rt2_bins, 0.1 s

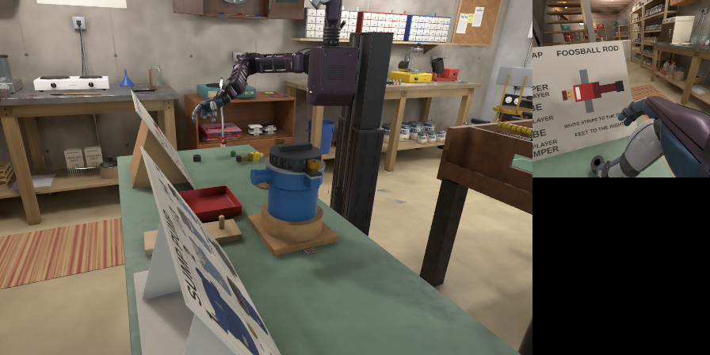R 550 47 948, 21 66 -72, 95 -30 -1, 64, tips 13 1 104, 20 78 105, 6 78 105, -8 34 56, -18 33 50. Base. Camera 472 1399 1245, -12 -92 -37, -99 12 3

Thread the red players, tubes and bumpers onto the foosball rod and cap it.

0 130 130 113 129 128 125 51 128 128 128 128 128 128 128 128 128 128 128 128 128 128 128 128 128 128
